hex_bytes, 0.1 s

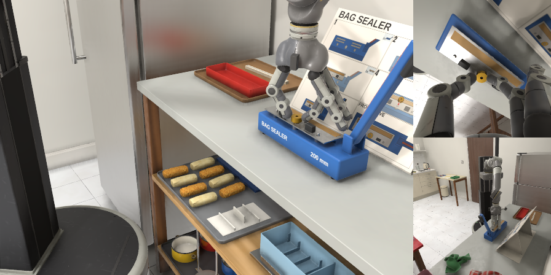R 203 449 1002, 0 100 0, 90 0 -43, 21, tips 0 -24 175, 30 106 171, 0 20 177, -30 108 170. Base. Camera 547, -1 46 89, 100 1 0

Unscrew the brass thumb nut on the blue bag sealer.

7FB7FE8057FF80054BF4C800800800800800800800800800800800800800800800
